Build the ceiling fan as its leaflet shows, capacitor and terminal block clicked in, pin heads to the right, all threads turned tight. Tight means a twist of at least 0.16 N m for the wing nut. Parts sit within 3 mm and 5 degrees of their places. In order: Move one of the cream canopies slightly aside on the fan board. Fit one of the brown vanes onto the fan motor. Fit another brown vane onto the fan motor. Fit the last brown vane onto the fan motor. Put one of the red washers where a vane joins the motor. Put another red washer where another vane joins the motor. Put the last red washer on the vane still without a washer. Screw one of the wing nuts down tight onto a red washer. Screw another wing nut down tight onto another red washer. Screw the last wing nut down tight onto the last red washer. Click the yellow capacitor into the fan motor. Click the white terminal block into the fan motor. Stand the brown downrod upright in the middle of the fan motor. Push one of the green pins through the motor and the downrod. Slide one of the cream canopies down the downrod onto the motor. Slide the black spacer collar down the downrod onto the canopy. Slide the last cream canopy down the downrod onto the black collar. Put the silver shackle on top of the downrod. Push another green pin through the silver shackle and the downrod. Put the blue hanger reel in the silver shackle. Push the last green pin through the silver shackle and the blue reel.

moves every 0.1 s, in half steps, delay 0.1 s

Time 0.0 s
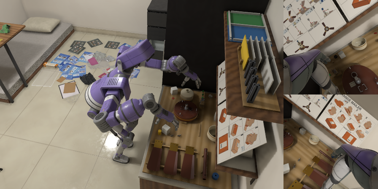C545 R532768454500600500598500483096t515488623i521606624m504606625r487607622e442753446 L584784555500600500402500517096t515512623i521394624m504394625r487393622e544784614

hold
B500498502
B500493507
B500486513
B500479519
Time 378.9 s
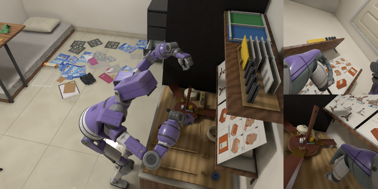C545 R569806484502599511587492548016t515525624i515568625m506544574r490540566e511784404 L567725529532560427464579549000t517461606i520449608m507456568r490459561e509766616

R523518554501492503500 L485480515471500507500
R526518557502490501500 L492488507484500505500
R529518559501490503500 L496496503i500502499
R529518559499490502500 L500500500498500499500t500499499
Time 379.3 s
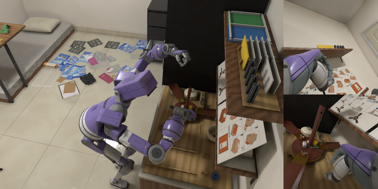C545 R574809496499599512583494555016t515525624i515568625m506544574r490540566e518784414 L564719532530543415460587530000t517460606i520449608m507456568r490459561e502769620

R528518558499490502500
R524518556501490503500
R525516555501490503500
R528518561499490502500
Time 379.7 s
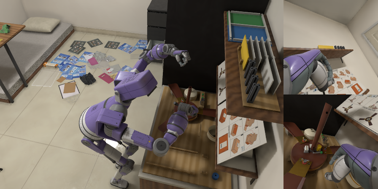C545 R579813508496599511579496561016t515525624i515568625m506544574r490540566e524785426 L564719532530542415460587529000t517461606i520449608m507456568r490459561e501769620

R535522574501488503500
R536524576501486503500e519492586
R533524573499486502500e515478586
R527518560499490502500e510472574
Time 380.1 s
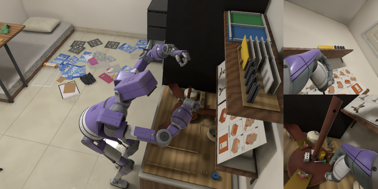C545 R586818523492599511573499568016t515525624i515568625m506544574r490540566e528785443 L564719532530542415460587529000t517461606i520449608m507456568r490459561e501769620

R522512544499492502500e502476558
R513508526e500484534
R506502510
hold
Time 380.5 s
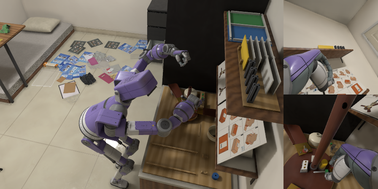C545 R590821533489599509568501573016t515525624i515568625m506544574r490540566e529780457 L564719532530542415460587529000t517461606i520449608m507456568r490459561e501769620

Lt501498499
R500500500
R500510500
R501522498e498502495 Lt500498499
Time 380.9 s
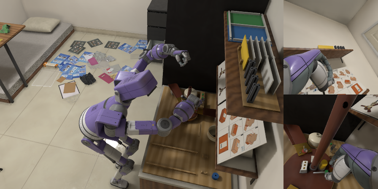C545 R591821533490599509569500573016t515525624i515568625m506544574r490540566e529780457 L564719532530542415460587529000t518461606i520449608m507456568r490459561e501769620

R501530498502500501500e498502492
R501528498
R499524497
R499520497
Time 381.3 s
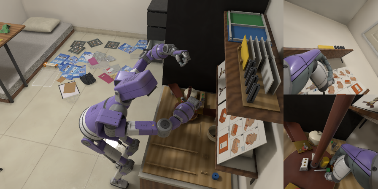C545 R591826533490599510569500573016t515525624i515568625m506544574r490540566e529781456 L564719532530542415460587529000t517461606i520449608m507456568r490459561e501769620

R496512495
R491506491 Li500502499
R489502487
R489500487
